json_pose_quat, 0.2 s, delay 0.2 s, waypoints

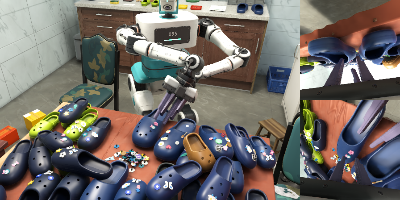R 631 -223 102, 11 -56 -82, 32 80 -50, 31. L 562 -170 66, 58 -73 -36, 79 62 0, 41. Camera 1475 -512 732, -82 24 -52, 28 96 0
{"right": {"position": [0.631, -0.223, 0.102], "rotation": [0.101, 0.137, 0.944, -0.281], "gripper": 0.031}, "left": {"position": [0.562, -0.170, 0.066], "rotation": [0.510, 0.362, 0.741, -0.247], "gripper": 0.041}}

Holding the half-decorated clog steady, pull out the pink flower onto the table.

{"right": {"position": [0.631, -0.223, 0.101], "rotation": [0.103, 0.135, 0.945, -0.280]}, "left": {"position": [0.594, -0.209, 0.040], "rotation": [0.509, 0.362, 0.741, -0.247], "gripper": 0.027}}
